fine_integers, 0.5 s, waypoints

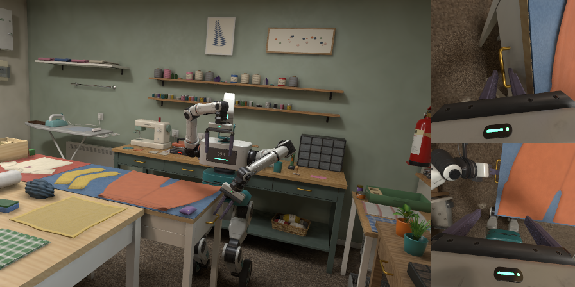R 369 48 378, 0 0 -100, 0 -100 0, 128. L 523 126 75, 17 -42 -89, 0 -91 42, 30. Base. Camera 1988 551 724, -94 -30 -17, -32 94 8
36932,4814,37750,-31414,6,2,12800,52312,12579,7525,26987,438,2271,2981,0,0,0

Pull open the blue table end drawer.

36930,4813,37753,-31413,6,2,12800,52835,11396,4941,26984,437,2286,2981,-1,0,-4
